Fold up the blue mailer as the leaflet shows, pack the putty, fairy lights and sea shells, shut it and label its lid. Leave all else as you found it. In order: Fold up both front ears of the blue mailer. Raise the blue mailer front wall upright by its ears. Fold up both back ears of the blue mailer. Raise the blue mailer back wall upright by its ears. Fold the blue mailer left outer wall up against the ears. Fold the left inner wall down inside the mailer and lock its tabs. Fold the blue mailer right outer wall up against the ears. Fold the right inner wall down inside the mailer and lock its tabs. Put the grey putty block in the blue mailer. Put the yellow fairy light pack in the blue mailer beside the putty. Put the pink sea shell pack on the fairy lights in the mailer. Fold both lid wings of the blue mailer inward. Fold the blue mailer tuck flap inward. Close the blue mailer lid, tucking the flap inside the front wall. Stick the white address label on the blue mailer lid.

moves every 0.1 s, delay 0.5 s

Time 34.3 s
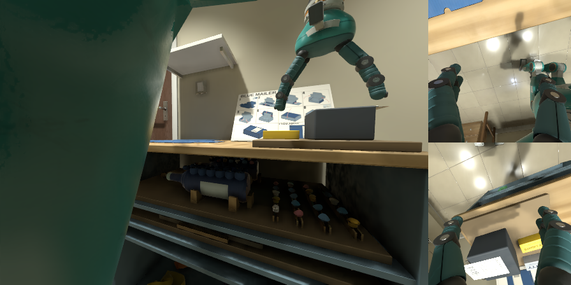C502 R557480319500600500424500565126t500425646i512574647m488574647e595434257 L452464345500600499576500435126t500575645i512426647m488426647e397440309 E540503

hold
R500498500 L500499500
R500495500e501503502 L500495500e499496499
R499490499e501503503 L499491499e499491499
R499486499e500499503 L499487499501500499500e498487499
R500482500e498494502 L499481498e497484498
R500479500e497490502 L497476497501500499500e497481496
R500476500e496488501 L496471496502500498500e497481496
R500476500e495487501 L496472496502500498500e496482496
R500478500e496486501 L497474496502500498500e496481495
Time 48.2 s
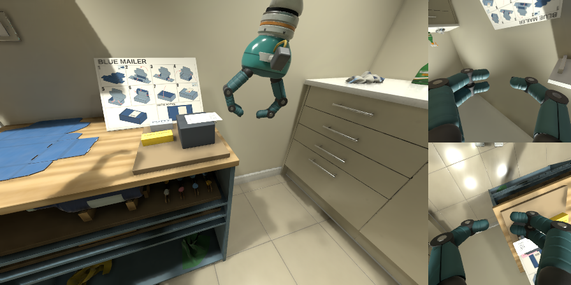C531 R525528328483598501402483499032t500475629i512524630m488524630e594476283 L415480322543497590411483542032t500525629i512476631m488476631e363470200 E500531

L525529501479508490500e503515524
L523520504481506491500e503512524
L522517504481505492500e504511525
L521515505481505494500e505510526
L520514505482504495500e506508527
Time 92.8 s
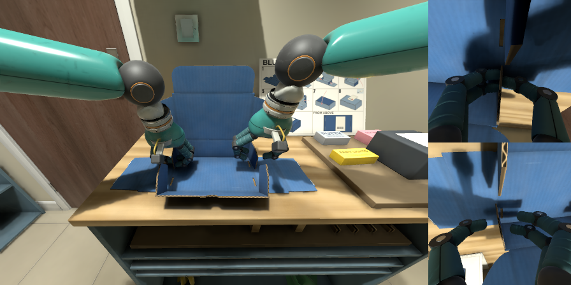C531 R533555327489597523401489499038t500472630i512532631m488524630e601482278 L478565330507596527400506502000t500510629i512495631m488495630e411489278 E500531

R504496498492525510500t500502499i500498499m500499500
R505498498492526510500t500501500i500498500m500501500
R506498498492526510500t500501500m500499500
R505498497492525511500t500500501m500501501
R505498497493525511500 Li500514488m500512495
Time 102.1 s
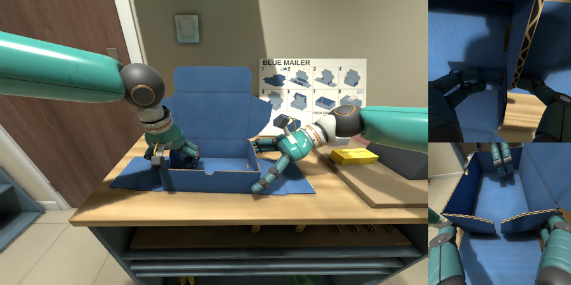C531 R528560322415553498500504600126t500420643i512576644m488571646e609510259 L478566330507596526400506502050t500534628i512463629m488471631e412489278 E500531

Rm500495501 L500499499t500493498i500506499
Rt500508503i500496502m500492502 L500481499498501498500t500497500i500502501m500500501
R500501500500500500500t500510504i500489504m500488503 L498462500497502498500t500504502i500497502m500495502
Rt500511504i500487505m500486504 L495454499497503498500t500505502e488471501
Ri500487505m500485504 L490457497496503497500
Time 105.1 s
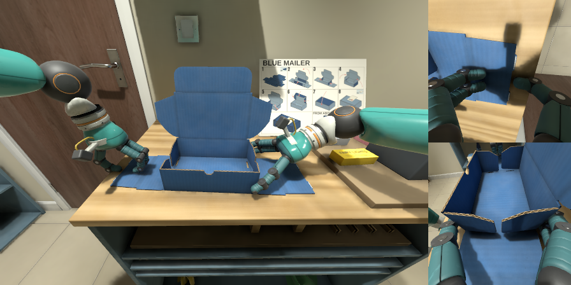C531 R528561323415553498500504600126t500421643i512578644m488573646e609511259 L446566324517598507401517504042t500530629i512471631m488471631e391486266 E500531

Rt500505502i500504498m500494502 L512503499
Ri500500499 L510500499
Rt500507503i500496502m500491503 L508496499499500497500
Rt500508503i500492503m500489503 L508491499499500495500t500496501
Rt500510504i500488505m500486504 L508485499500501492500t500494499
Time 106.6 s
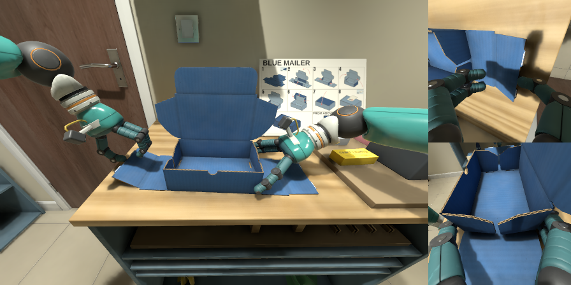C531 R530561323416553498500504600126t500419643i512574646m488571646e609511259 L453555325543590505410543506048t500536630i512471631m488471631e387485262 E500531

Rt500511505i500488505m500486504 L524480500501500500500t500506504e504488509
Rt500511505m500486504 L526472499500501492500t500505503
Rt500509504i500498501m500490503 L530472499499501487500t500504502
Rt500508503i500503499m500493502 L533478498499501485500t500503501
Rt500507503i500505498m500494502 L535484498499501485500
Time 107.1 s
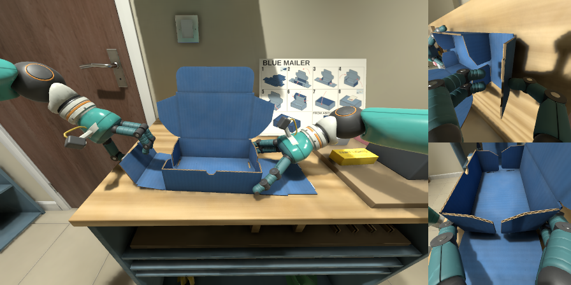C531 R529561322415553498500504600126t500420643i512579643m488572646e609511259 L460554324565576502424564507035t500523627i512471631m488471631e388493259 E500531

Rt500506503i500505498m500494502 L534490499499501486500t500502501
Rt500505503m500495502 L524495499500501490500
Rt500507503i500496502m500492503 L510499499t500502500
Rt500509504i500491504m500489504 Lt500501500
Rt500510504i500490504m500488504 L502500500
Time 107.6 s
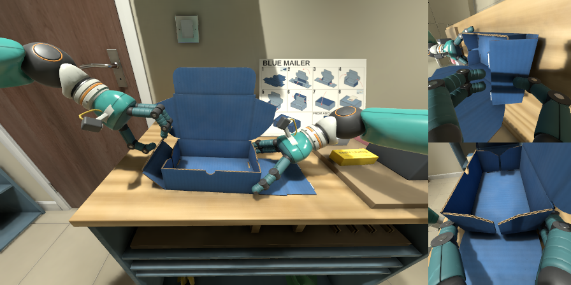C531 R529561322415553498500504600126t500420643i512574645m488572646e609511259 L475542324574567502433574508042t500530630i512471631m488471631e390492262 E500531

Rt500510504i500488504m500486504 Lt500502500i500501500m500501500
Rt500511504i500489504m500486504 L501502500500500499500t500493500i500505500m500505500
Rm500485504 L499504501500501497500t500489500
Rt500509504i500498501m500490503 L499505502500501496500t500490500i500505500m500505500
Rt500508503i500501500m500492502 L500505502499501496500t500496500i500505500m500505500
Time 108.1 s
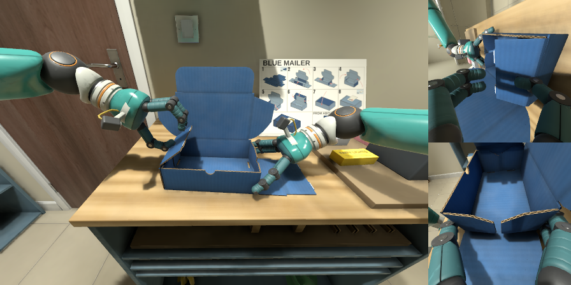C531 R529561322415553498500504600126t500420643i512579643m488573646e609511259 L485538323583556501444582508044t500532630i512471631m488471631e394497262 E500531

Rt500507503i500503499m500493502 L501505502499501496500t500498499i500505500m500505500
Rt500506503i500503499m500494502 L500507502500501496500m500504500
Rt500505502i500503499m500494502 L495511502500501497500t500498500e502506499
Rt500506503i500497501m500490503 L490516502t500502501
Rt500508503i500492503m500488503 L488521501500501500500t500500501i500503499m500504499
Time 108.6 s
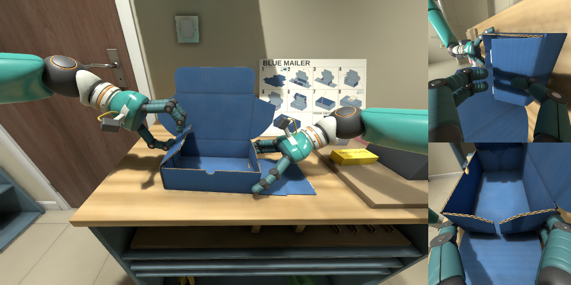C531 R529561323415553498501504600126t500420643i512574645m488572646e609511259 L484539324584554500446584509033t500525630i512475630m488475631e394499262 E500531

Rt500509504i500488505m500486504 L489522500500500503500t500498500i500505498m500506498
Rt500510504i500489504m500485504 L493521499501499509500m500505498
Ri500494503m500489504 L498516500504499515500t500503503i500498501m500498500
Rt500508504i500499501m500491503 L501511501506498520500t500503503m500496501
Rt500506503i500503499m500493503 L502510501507497523500t500504503i500498502
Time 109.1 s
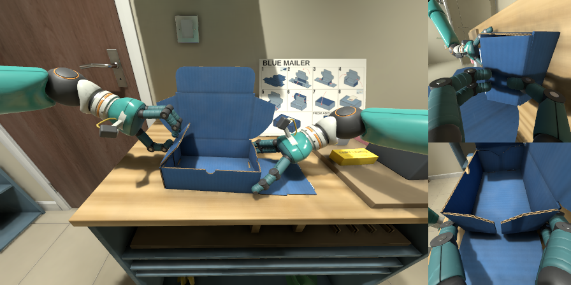C531 R529561322415553498501504600126t500421643i512580643m488573645e609511259 L481542325586551499450586509022t500519627i512480630m488480631e395501261 E500531

Ri500503499m500493502 L502509502510496523500t500501501i500499503m500498501
Rt500505502i500503499m500494502 L502508502512495522500e501474512
Rt500507503i500496502m500490503 L501507501513494520500i500502502
Rt500509504i500491504m500488504 L500506502515494519500
Ri500490504m500487504 L500507502516494518500i500504500
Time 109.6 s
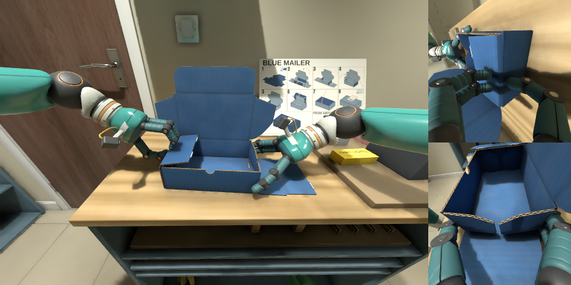C531 R529561323415553498501504600126t500421643i512575645m488572646e609511259 L478551325574567503433574512021t500519629i512480629m488483629e394498263 E500531

L501506503517493517500i500505499
Ri500494502 L501507503518492516500i500505499
Rt500508503i500498501m500490503 L501507504519492514500
Rt500507503i500501500m500492503 L500507504520491512500i500504499
Rt500506502i500503498m500493502 L500506505520491511500i500503498
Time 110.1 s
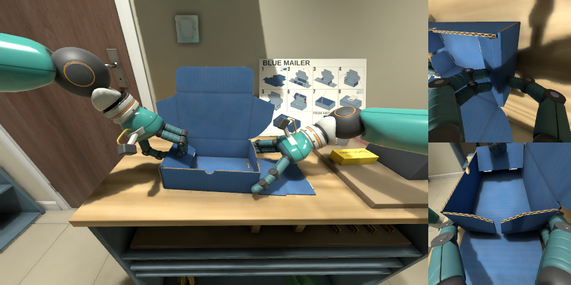C531 R529561322415553498500504600126t500421643i512579644m488573646e609511259 L479555326543587526410540517025t500521630i512477632m488481630e395487269 E500531

Rt500505502i500503498m500494502 L501505504515493508500i500503498
Rt500506502i500499500m500491502 L500502502508496504500
Rt500508503i500493503m500488503
Rt500510504i500487505m500484504 Lt500498499
Rt500511505i500485506m500483505 Li500501500
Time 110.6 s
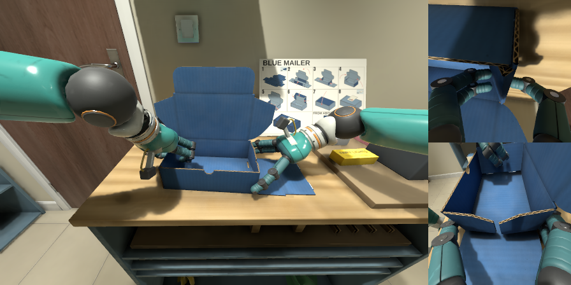C531 R528561322415553498500504600126t500421644i512576645m488572646e609511259 L479558329514580558401508512023t500521630i512480632m488481630e402493271 E500531

Ri500488505
Rt500509504i500498501m500490503
Rt500508503i500503499m500492502 L500502500i500500499
Rt500507503i500505498m500493502 Li500499500
Rt500506502i500505498m500494502
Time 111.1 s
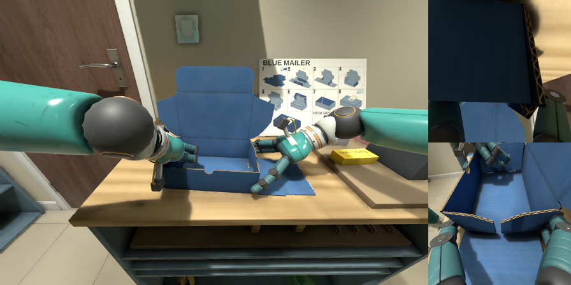C531 R529561322415553498501504600126t500421643i512577644m488572645e609511259 L479559330504572570400500506023t500521630i512482630m488481630e406499271 E500531

Rt500505502m500494502
Ri500498501m500492503
Rt500508503i500492503m500489503 Lt500498500
Ri500491504
Rt500504502i500497502m500495502 L500501500500501500500t500499500m500505500
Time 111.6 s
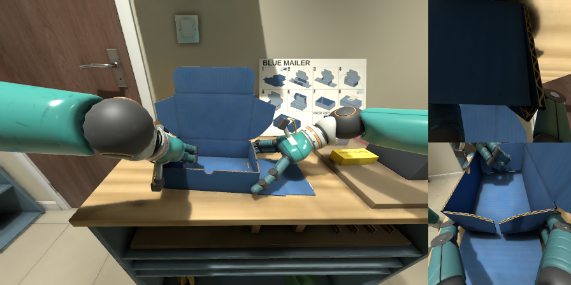C531 R529561322415553498500504600126t500421644i512577644m488572646e609511259 L479559330504572570400500506023t500521629i512481630m488481630e406499271 E500531

Rt500499500i500503499m500501500 L500502501500502499500i500500501
Rt500498499i500505498m500502500 L499502501500502498500t500501500
Rt500498499i500504498m500502500 L498502501500502498500m500505500
Ri500501499 L498501501501502498500m500505500
Rt500501500 L498501502501502498500t500499500i500501499m500499500
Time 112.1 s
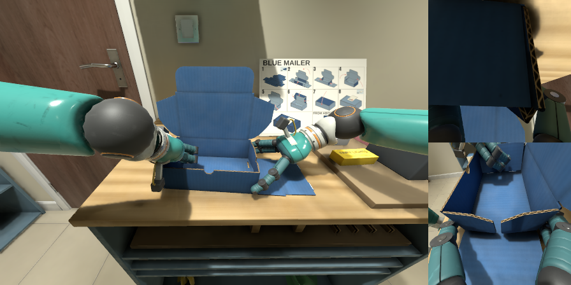C531 R529561322415553498500504600126t500421643i512577644m488572646e609511259 L479559330504572570400500506023t500521629i512480630m488481630e406499271 E500531

L498502502500502498500t500493497i500505497m500503498
Rt500502501 L497502501500503498500t500487494i500510495m500508495
Rt500507503i500498501 L498502501500503498500t500485492i500513494m500512494
Rt500511506i500495503m500496502 L499501501500502498500
Rt500516506i500491504m500491503 L499501501501500499500t500489495i500509496m500511494
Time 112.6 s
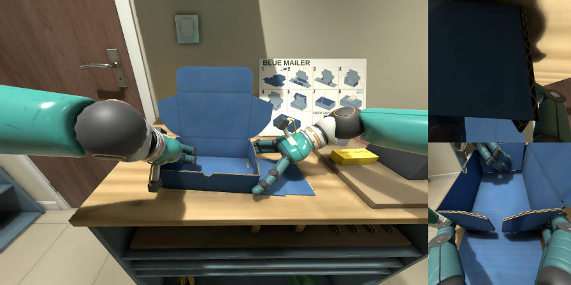C531 R528561322415553498500504600126t500417641i512584641m488576645e609511259 L478560330509571570400503509022t500522630i512480631m488486631e404499270 E500531

Rt500517506i500488505m500488504 L500502500501498502500t500489495i500509496m500512494
Rt500515506i500490505m500489504 L501503499501496504500t500488494m500513493
Rt500512505i500493503m500493503 L501504499501495505500i500510496m500514493
Rt500510504i500495502m500495502 L500504499501496504500t500487494
Rt500507503i500497501m500496501 L500504500
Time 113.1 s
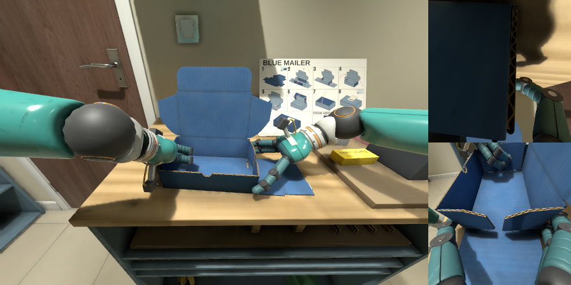C531 R529561322415553498500504600126t500419642i512583641m488576645e609511259 L477560331514571569401507514013t500516627i512485629m488488630e401498268 E500531

Rt500506502i500498501m500496501
Ri500497502m500495502
Rt500508504i500495503m500493503
Rt500505503i500497502m500497502 L500504500500500500500
Ri500496502m500495502 L500503500500502498500
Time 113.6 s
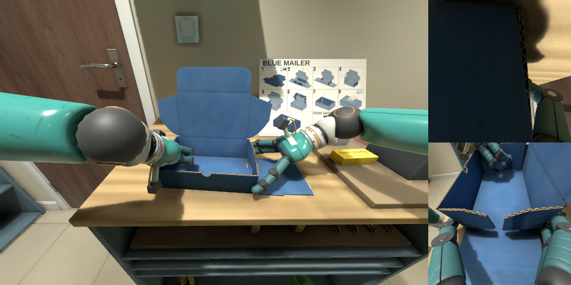C531 R529561322415553498500504600126t500420643i512581642m488576645e608511259 L477560331506569572400501508011t500516628i512487629m488489630e404500269 E500531

Rt500508503i500495502m500494502 L500503500499503497500
Rt500507502 L500502500499504496500
Ri500496502m500495502 L500502500500504496500
Rt500506503i500497502m500496502 L501502500500504497500i500508497m500514491
Rt500505503
Rt500506503i500496502m500494502 L501502500500499500500
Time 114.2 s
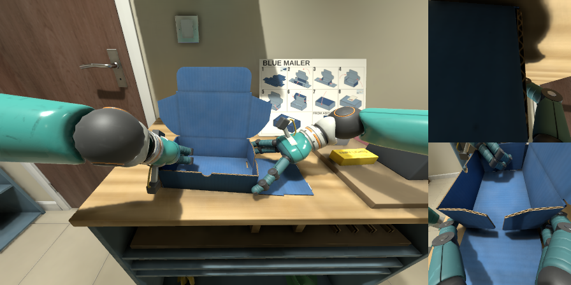C531 R529561322415553498500504600126t500419643i512582641m488576645e608511259 L477560331509569572401502510010t500515628i512487629m488489630e403500269 E500531

Rt500509504i500494503m500493503 L501503500500497502500
Rt500508503i500495502m500494502 L501503500500496504500
Rt500506502i500497501m500496501 L501504500500496504500
Rt500505502 L501504500500496504500
Rm500497501 L501504500500496503500
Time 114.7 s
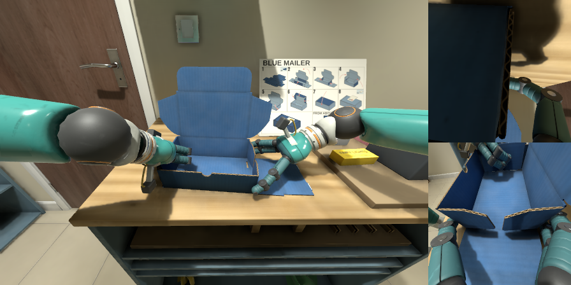C531 R529561322415553498500504600126t500419643i512582642m488576645e609511259 L477560331516569571401507515010t500515628i512486630m488489631e400498267 E500531

Rt500504502i500498501
Ri500499501m500498501
hold
Rt500504502
Rt500503502m500498501 L500504500499501499500
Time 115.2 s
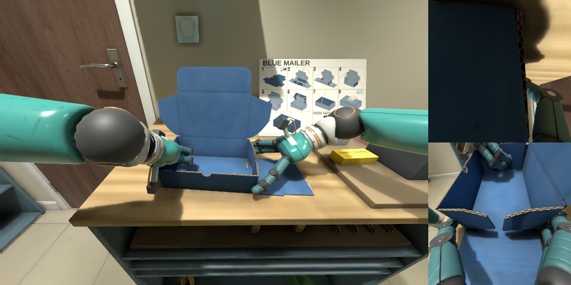C531 R529562322415553498500504600126t500419642i512582641m488575645e609511259 L477560331506569572400501508010t500515628i512487629m488490630e404500269 E500531

Rt500506502i500495502m500495502 L500503500499502498500
Rt500510504i500492503m500491503 L500503500500503497500
Ri500492504m500491504 L500502500500504497500
Ri500494503 L501502500500504497500
Rt500508504i500496503m500494503 L501501500500504496500m500514490
Rt500507504i500497502m500495502
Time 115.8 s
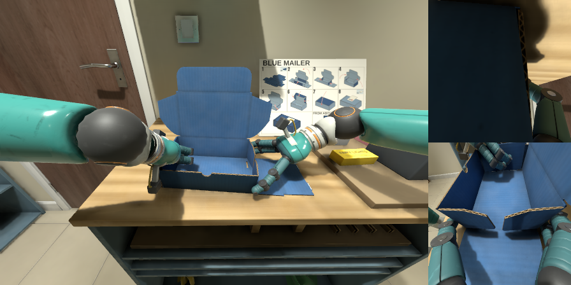C531 R529561322415553498500504600126t500419642i512583641m488576645e608511259 L477560331507570572400501509009t500515628i512487629m488490630e404500269 E500531

Rt500508503m500494502 L501502500500499500500
Rt500506502i500497501m500496501 L501502499500497503500
Rt500505502i500498501m500497501 L501503499500496504500
Rt500504502i500499501m500498501 L501503500500496503500
Rt500503502m500499501 L501504500500496503500e510502506
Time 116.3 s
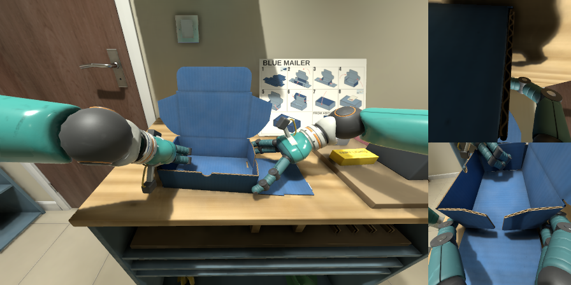C531 R529561322415553498500504600126t500419643i512581642m488575646e609511259 L477560331516569571401507515009t500514628i512487630m488490630e400499267 E500531

Rt500504502i500497501m500497501 L501504499500497503500i500506498m500514490
Rt500505502i500495502m500495502
Rt500504502i500496502m500496502
Rt500505502m500495501
Rt500508503i500495502m500493502
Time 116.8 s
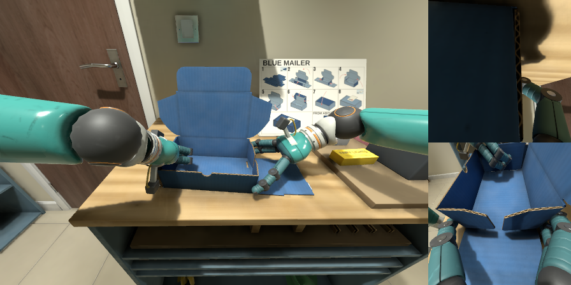C531 R529561322415553498500504600126t500419642i512583641m488576645e609511259 L477561331508569572400502510009t500514628i512488629m488490630e403500268 E500531

L501503499499500499500
Rt500506503i500496502m500496502 L501503499499502498500
Rt500504502i500498501m500497501 L501502499500503497500
Rm500498501 L501502499500504496500
Rt500504502i500499501 L501502500500504496500
Rt500503502m500499501 L501501500499504496500
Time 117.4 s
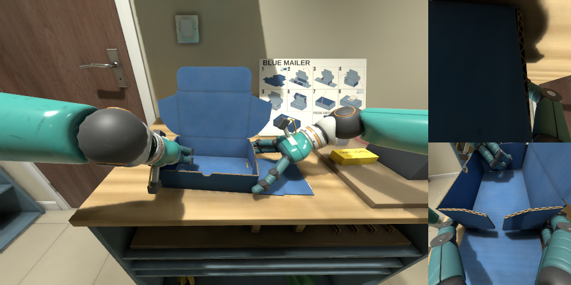C531 R529561322415553498500504600126t500420642i512582642m488575645e609511259 L477560331506569572400500508008t500515628i512488629m488490630e404500270 E500531

Rt500503501i500499500
Ri500497501m500497501 L501502500500499501500
Rt500506503i500495502m500495502 L502502499501497503500
Rt500508504i500494503m500493503 L502502499501496503500
Rt500512505i500492504m500491503 L501503500500496503500
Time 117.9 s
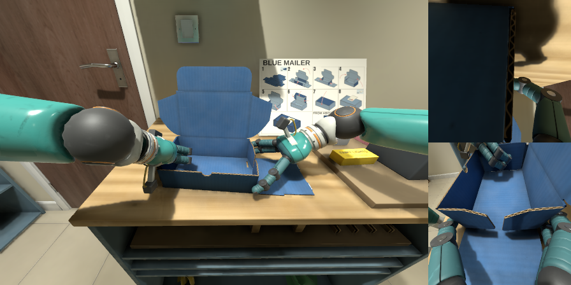C531 R529561322415553498500504600126t500419642i512583641m488576645e609511259 L477560331514569571401506514008t500514628i512488630m488490630e401498268 E500531

Rm500491503 L501503500500496504500
Ri500494503 L501503499500497503500
Rt500508503i500496502m500495502
Rt500506502i500498501m500497501
Rt500504502i500499501m500498501 Li500504499m500514490
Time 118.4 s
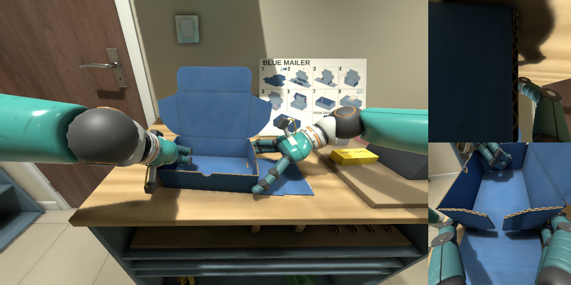C531 R529561322415553498500504600126t500419643i512581642m488575646e609511259 L477560331510569572401503511008t500514628i512488630m488490630e402499268 E500531

Rt500504502m500499501
Rt500503501i500499500m500499500 L501506499t500491495i500502499m500512491
Rt500505502i500496501m500496501 L501511499501499500500t500492496i500501500m500511492
L501514499t500493497i500500501m500510493
Rt500507504i500495503m500494503 L500517498500499501500t500493497i500503498m500506499
Rt500510505i500493504m500491504 L500518498
Rt500508504i500494503m500492503 L499521498499499501500t500493497i500502498m500505500
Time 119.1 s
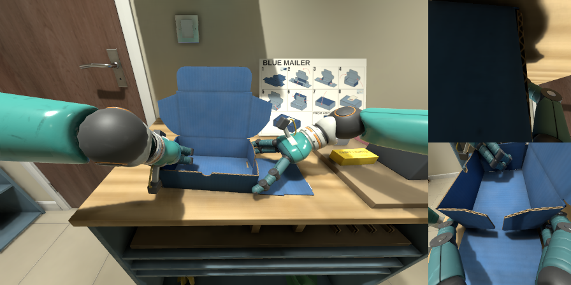C531 R529561322415553498500504600126t500419642i512583641m488576645e609511259 L477561331506569572400500508008t500514628i512489629m488490629e404500270 E500531

Rt500510504i500493503m500490503 L499521499
Rt500508503i500494502m500493502
Rt500507503i500497502m500495502 Lt500493497
Rt500505502i500499501m500497502
Rt500504502m500498501
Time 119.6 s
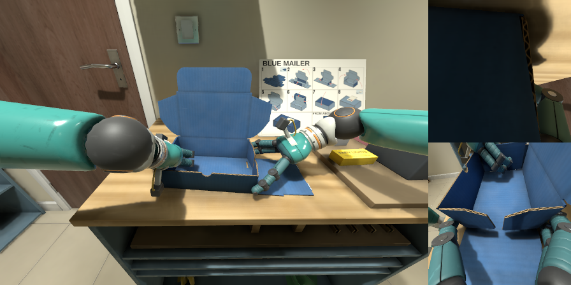C531 R529562322415553498500504600126t500420643i512581642m488576646e608511259 L477563332504569573400499507009t500516628i512489629m488491629e406502270 E500531

Rt500503501i500498501m500498501
Ri500497502m500497501
L498515499t500496499i500501500m500502499
Rt500505502i500495502m500494502 L498512499t500499500i500501500m500501500
Rt500507503i500494503m500493503 L498509500504501498500t500501500i500498500m500499500
Ri500494503 L498507500t500502500i500497500m500497500
Ri500496502m500495502 L497504500t500503500i500495500m500495500
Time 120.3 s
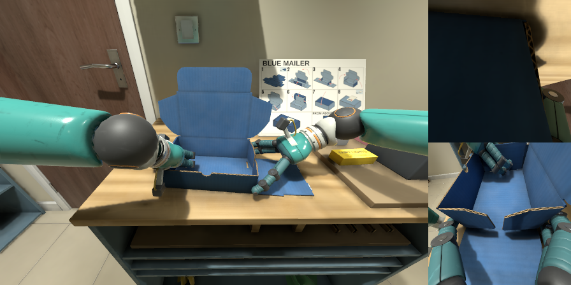C531 R529562322415553498500504600126t500420642i512582641m488576645e608511259 L477564331502571570400498505010t500517628i512489628m488491629e407502271 E500531

Rt500506503i500497502m500496502 L497502500t500507500i500491501m500488501
Rt500505502i500498501m500497501 L497494499499501499500t500507501i500489502m500489501
Rt500504502i500499501m500498501 L497483496488501500500i500490502e494476508
Ri500498501m500497501 L498474496481500501500t500500501i500493501e499465515
L500474495477499503500t500498500i500496500
L501477496476498505500
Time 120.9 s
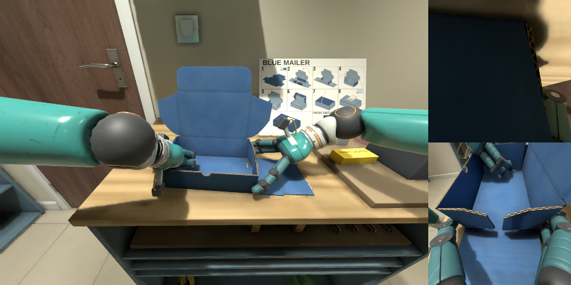C531 R529561322415553498501504600126t500419642i512581642m488575646e609511259 L478563331503571570400499506016t500520629i512486628m488488629e406501270 E500531

Rm500498501 L505478497476498506500i500501500
L511481497477498507500i500502500
Rm500497501 L519485497477498508500t500498500i500501500m500501500
L518491497482499508500t500496499i500502499m500503499
L509497498491500504500t500495499i500502499
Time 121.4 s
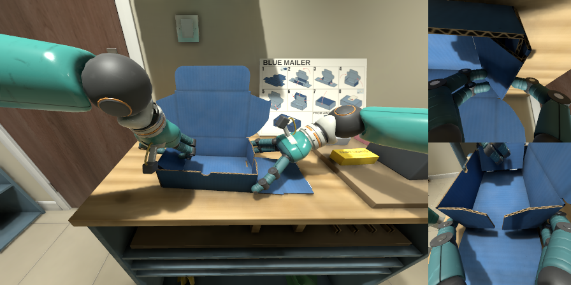C531 R528561322415553498500504600126t500419642i512582642m488575646e609511259 L477554328502586551400498506033t500525630i512473631m488478630e406489275 E500531

L501501499t500501500i500503500m500499500
Rt500506502i500496501
Rt500505502i500498501m500498501
Rt500504502m500499500 L494502499500499502500i500499500m500500501
Rt500506503i500497502m500496502 L482504499498499507500t500498499i500501499m500503499
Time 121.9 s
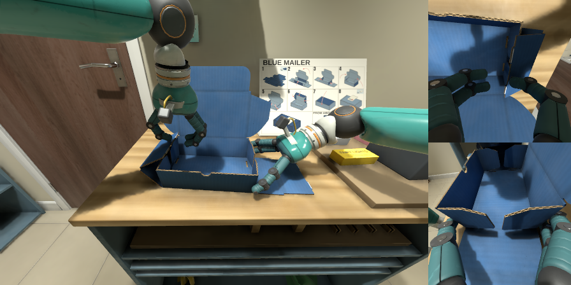C531 R528561322415553498500504600126t500419642i512582642m488575646e609511259 L483544326488598513401487506030t500523629i512474630m488478630e423480285 E500531

Rt500510504i500493503m500493502 L473506498497499510500t500497500i500503500m500502500
Ri500492504m500492503 L471506498497499510500t500497499i500503499m500502499
L477508498498500508500t500495498i500505499m500504499
Rt500507503i500496502m500496502 L489511499t500501500i500500501m500501500
Rt500505502i500498500m500497501 L497513500t500498500i500502500m500503500
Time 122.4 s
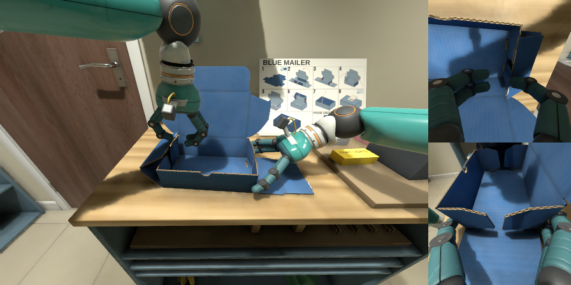C531 R528561322415553498500504600126t500419642i512583641m488576645e609511259 L482544326486598511401485506030t500524629i512477630m488478630e424480285 E500531

Rt500503502i500499500m500498501 L500513500t500503502i500499501m500499501
Rt500502501i500501500m500499500 L500513500t500501501i500500501
Rm500499500 L501513500t500501501m500498501
Rt500502501m500501500 L501512498
Ri500499501 L500510498i500496503
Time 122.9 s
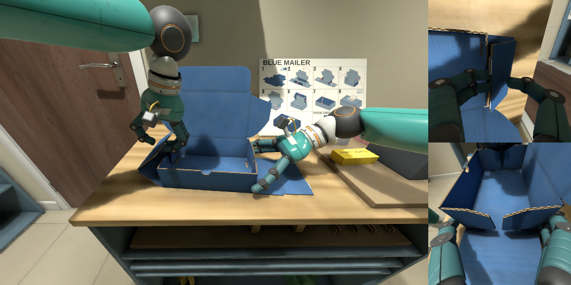C531 R528561322415553498500504600126t500421643i512580643m488574646e609511259 L470548325472596507404471506022t500519628i512480629m488481629e422480285 E500531

Rm500501500 L499502498499500501500i500494505m500496503
Rm500499500 L499489498i500492506e499491502
L499477499i500491506m500495503
Ri500496502 L500469501m500499500
Rt500506503i500493503m500496502 L500476500i500500499
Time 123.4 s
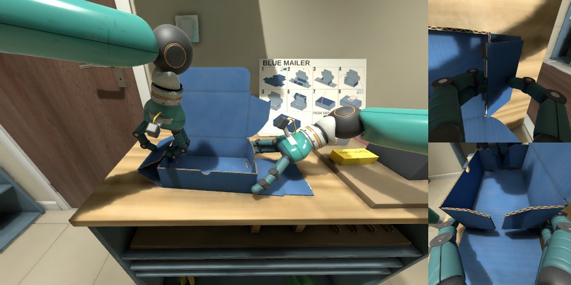C531 R528561322415553498500505600126t500420643i512583641m488575645e608511259 L470553326472596508404472505020t500521629i512485627m488483629e423483284 E500531

Rt500508503i500491503m500495502 Li500503498m500501499
Rt500509504i500491504m500494503
Rt500509504i500494503m500494502 L501500500
Rt500511504i500494503m500491503
Rt500511504 L500500500
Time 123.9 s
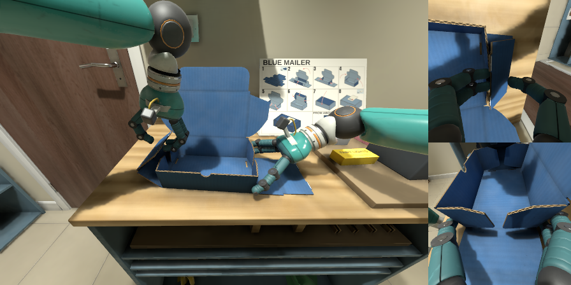C531 R528561322415553498500504600126t500418642i512585641m488576645e609511259 L470544325471596507405471506026t500521630i512477633m488479632e422478285 E500531

Rt500510504i500494503m500493503
Rt500506503i500496502m500495502
Rt500504502i500498501m500497501
Rt500503501i500500501m500498501 L499500500500500499500t500504500i500496500m500497500
Ri500501500 L492498501500500490500t500506500i500494500m500495500
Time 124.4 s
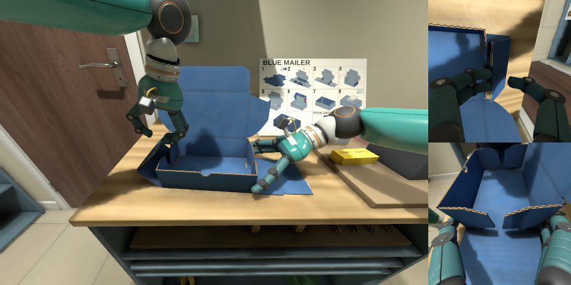C531 R528561322415553498500504600126t500421643i512580642m488575646e609511259 L470542325471595507405471506025t500521629i512480631m488479631e422476285 E500531

Rt500503501m500499500 L484495502499501479500m500495500
Rm500499500 L479495501499502473500
Rm500499500 L479496501499502472500
Rt500503502i500498501 L483500501499502473500
Rm500499501 L487504501498502473500
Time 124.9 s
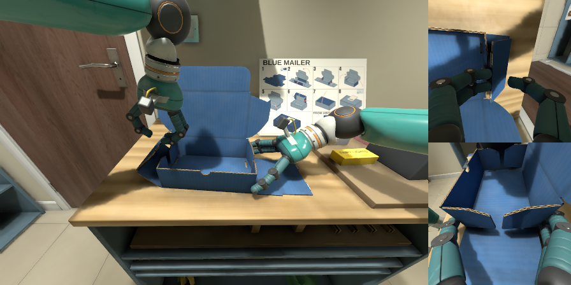C531 R528561322415553498500504600126t500421643i512580643m488575646e609511259 L470542325472596507404471506025t500522630i512479631m488479631e421476285 E500531

Rt500505503i500496502m500496502 L488507501498502473500
Rt500506503i500495502 L488509501498502473500
L490510500498502473500
Rt500505502i500496502m500497501 L491512500498502473500e492525481
Rm500496502 L494515500499502473500
